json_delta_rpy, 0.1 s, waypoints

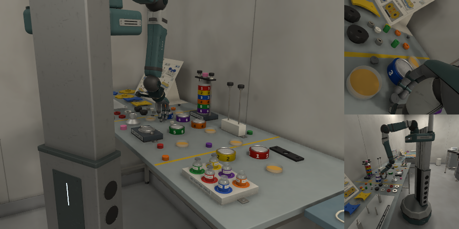R 488 40 16, 7 0 -100, 100 6 7, 18, tips 15 31 124, 24 64 125, 6 65 125. Base. Camera -742 -731 444, 83 48 -27, 51 -86 1

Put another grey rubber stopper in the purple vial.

{"arm": {"position": {"x": 0.2, "y": -0.4, "z": 0.0}, "rotation": {"roll": 0.1, "pitch": 0.0, "yaw": -0.4}, "grip": 0.11, "thumb": {"thumb_x": 0.0, "thumb_y": 3.0, "thumb_z": 0.0}, "index": {"index_x": 0.0, "index_y": -5.0, "index_z": 0.0}, "middle": {"middle_x": 0.0, "middle_y": -5.3, "middle_z": -0.3}}, "base": {"forward": 0.5, "left": 0.0, "turn_left": 0.0}}
